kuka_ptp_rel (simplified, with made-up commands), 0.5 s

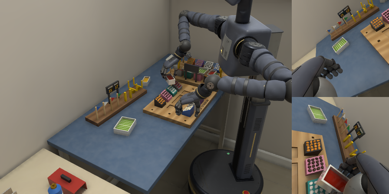R joints 90 59 -118 139 29 -65 85, 403 -172 148, 0 0 -100, 97 23 0, 40, tips 16 20 124, 21 74 126, 4 74 125, -12 74 122, -28 71 109. L joints 97 100 -106 134 79 -47 6, 381 329 214, 0 0 -100, -87 50 0, 62, tips 15 -9 124, 21 -85 125, 5 -85 125, -12 -85 122, -28 -88 109. Torso joints 803. Base. Camera 622 1395 976, -3 -85 -53, -100 6 -3

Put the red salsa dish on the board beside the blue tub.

R: PTP_REL {A1 -3.17, A2 -21.43, A3 -0.01, A4 -10.82, A5 1.26, A6 12.36, A7 -12.45}
R: GRIP(24.6)
L: PTP_REL {A1 -0.06, A2 0.01, A3 -0.09, A4 0.01, A5 -0.13, A6 0.11, A7 0.04}
